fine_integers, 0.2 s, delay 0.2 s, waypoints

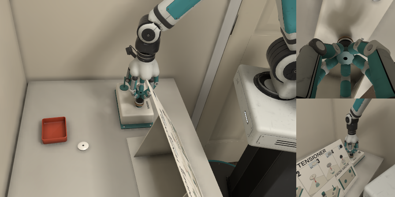R 500 -3 902, 0 0 -100, -97 25 0, 23, tips 0 -19 147, 18 -5 147, 12 16 146, -12 16 146, -20 -6 146. Base. Camera 485 765 1550, -1 -75 -66, -99 -9 12
50016,-261,90163,19204,-24807,3,2266,0,-1884,14653,1816,-500,14680,1161,1552,14580,-1160,1600,14588,-1977,-618,14589,0,0,0

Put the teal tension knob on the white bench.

50920,827,93163,19164,-24841,-6,819,0,-590,14001,-92,-142,13610,105,186,13632,-142,199,13634,-277,-118,13689,-9,-3,-1
